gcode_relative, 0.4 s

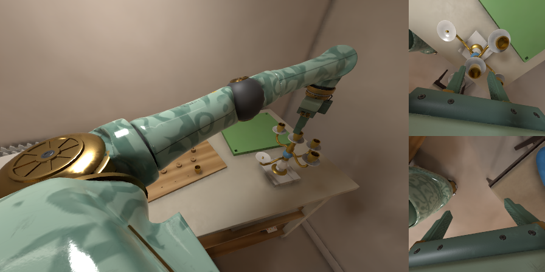R 304 -399 771, 0 0 -100, 58 -82 0, 110. L 650 169 1066, -1 0 -100, 99 12 -1, 46. Base. Head 50 41. Camera 117 64 1391, 48 58 -66, 77 -64 0

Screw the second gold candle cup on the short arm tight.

T2 G91 G1 X-1.7 Y-8.3 Z-16.9 A0.4 B-0.3 C0.0 S46.3
